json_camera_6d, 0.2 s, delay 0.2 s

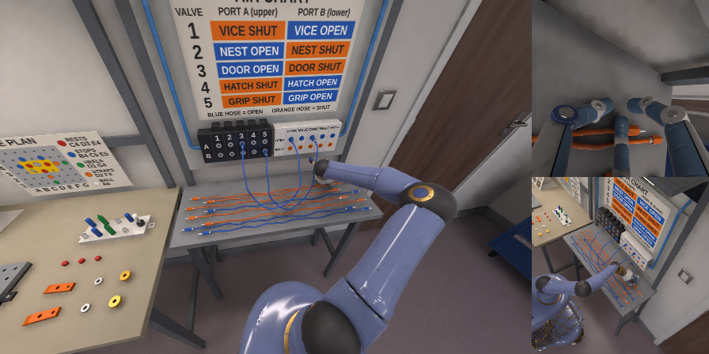R 304 3 904, 34 14 93, 93 -21 -31, 18, tips 0 -18 147, 16 9 147, -12 9 145. Base. Head -10 41. Camera 617, 0 -75 -66
{"arm": {"position": [0.304, 0.003, 0.904], "rotation": [-0.150, -0.969, 0.195, 0.929, -0.206, -0.306], "gripper": 0.018, "thumb": [0.000, -0.018, 0.147], "index": [0.016, 0.009, 0.147], "middle": [-0.012, 0.009, 0.145]}, "base": [0.000, 0.000, 0.000], "head": [-0.176, 0.717]}

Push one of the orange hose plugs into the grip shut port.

{"arm": {"position": [0.305, 0.004, 0.906], "rotation": [-0.147, -0.970, 0.195, 0.930, -0.203, -0.306], "gripper": 0.006, "thumb": [0.000, -0.010, 0.147], "index": [0.010, 0.005, 0.147], "middle": [-0.008, 0.005, 0.147]}, "base": [0.000, 0.000, 0.000], "head": [-0.176, 0.717]}
